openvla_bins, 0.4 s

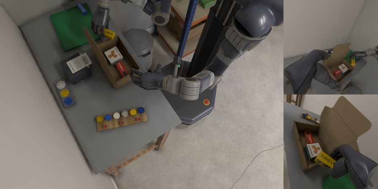R -195 -331 1309, -3 44 90, -34 84 -43, 31, tips 16 24 124, 21 70 126, 4 70 125, -13 70 121, -28 67 109. L 17 -108 1039, -21 -48 85, 97 -21 12, 96, tips 15 12 123, 21 -106 124, 4 -106 125, -13 -107 122, -28 -104 102. Base. Camera 2026, -1 -36 -93

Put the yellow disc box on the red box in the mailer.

162 172 111 128 147 178 45 127 127 129 128 127 127 128 128 128 128 128 128 128 128 128 128 128 128 128 128 128 255 128 128 128 128 128 128 128 128 128 128 128 128 128 128 128 128 128 128
